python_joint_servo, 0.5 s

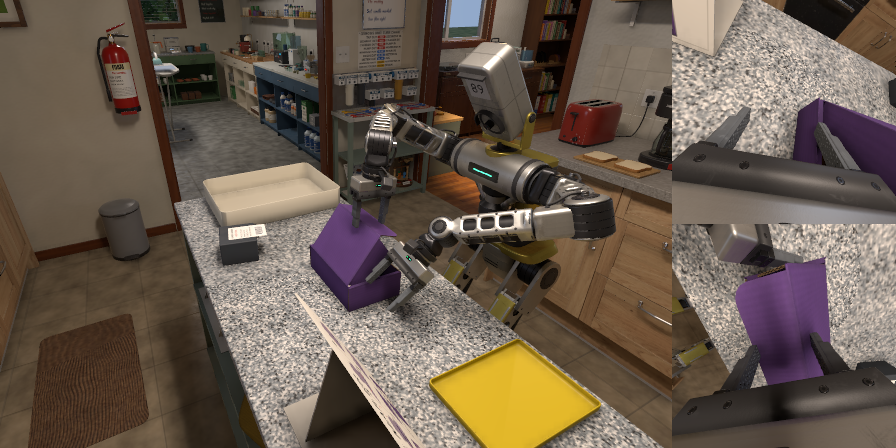R joints 118 1 -107 59 -62 88 -36, 519 15 1031, 10 0 -99, 99 0 10, 70. L joints 111 44 -122 107 -128 45 89, 575 168 918, 71 -15 -68, -1 -98 20, 90. Torso joints 332. Base. Camera 1037 826 1529, -41 -78 -47, -89 46 -1
right.servo_j([2.058, 0.016, -1.875, 1.025, -1.090, 1.533, -0.628])
right.gripper.move(0.070)
left.servo_j([1.937, 0.768, -2.127, 1.874, -2.237, 0.777, 1.560])
left.gripper.move(0.090)
torso.move(0.332)
base.move(0.000, 0.000, 0.000)

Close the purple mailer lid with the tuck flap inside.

right.servo_j([2.021, 0.013, -1.884, 1.020, -1.096, 1.519, -0.631])
left.servo_j([1.929, 0.748, -2.134, 1.860, -2.233, 0.790, 1.558])
